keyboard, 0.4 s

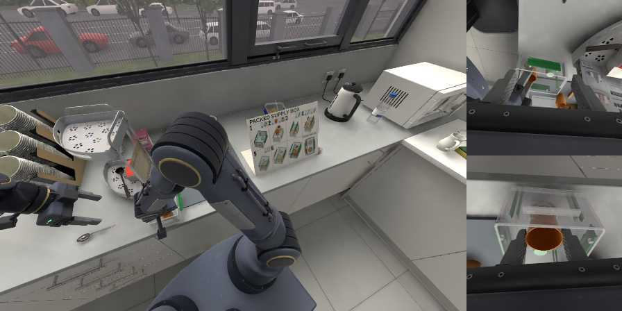R -279 638 252, -16 95 27, -87 0 -50, 49. L -449 502 205, 37 91 20, -48 0 88, 80. Base. Head -35 49. Camera 696, 0 75 66, 100 0 0

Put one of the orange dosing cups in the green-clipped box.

R> f1 x2
